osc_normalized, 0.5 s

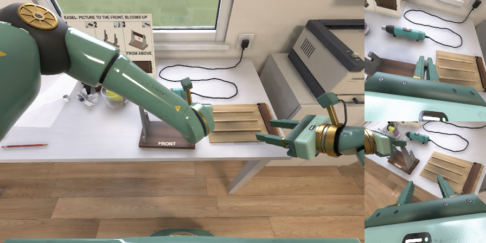R 394 -240 202, 58 50 -64, 64 -76 -1, 59. L 519 -31 159, 78 -2 -62, -4 -100 -1, 8. Base. Head 0 54. Camera 147 0 584, 59 0 -81, 0 -100 0

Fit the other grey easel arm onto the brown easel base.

[0.000, 0.000, 0.000, 0.000, 0.000, 0.000, -0.08, -0.001, 0.003, -0.050, 0.000, 0.000, 0.000, 1.00, 0.000, 0.000, 0.000, 0.000, 0.000]
